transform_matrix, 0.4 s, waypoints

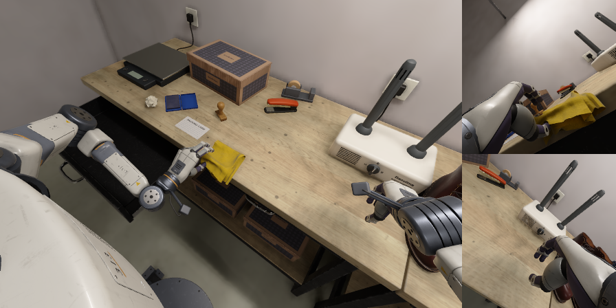R 566 -334 1032, 9 1 -100, 99 7 9, 34, tips 15 22 125, 24 71 125, 6 71 125, -10 40 66, -21 39 60. L 494 150 928, 87 0 -50, -50 0 -87, 48, tips 15 -15 124, 24 -78 125, 6 -78 125, -10 -40 66, -21 -39 59. Base. Camera 166 -186 1510, 52 37 -77, 61 -79 3
right matrix: -0.074 0.993 0.090 0.566 0.997 0.073 0.013 -0.334 0.006 0.091 -0.996 1.032; gripper: 0.034; thumb: 0.015 0.022 0.125; index: 0.024 0.071 0.125; middle: 0.006 0.071 0.125; ring: -0.010 0.040 0.066; little: -0.021 0.039 0.060
left matrix: 0.002 -0.498 0.867 0.494 -1.000 0.003 0.004 0.150 -0.005 -0.867 -0.498 0.928; gripper: 0.048; thumb: 0.015 -0.015 0.124; index: 0.024 -0.078 0.125; middle: 0.006 -0.078 0.125; ring: -0.010 -0.040 0.066; little: -0.021 -0.039 0.059
base: 0.000 0.000 0.000

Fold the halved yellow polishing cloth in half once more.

right matrix: -0.064 0.994 0.091 0.566 0.998 0.063 0.009 -0.334 0.003 0.091 -0.996 1.032; gripper: 0.033; thumb: 0.015 0.023 0.125; middle: 0.007 0.070 0.125; ring: -0.010 0.040 0.065
left matrix: 0.003 -0.509 0.861 0.494 -1.000 0.000 0.003 0.151 -0.002 -0.861 -0.509 0.949; thumb: 0.015 -0.016 0.125
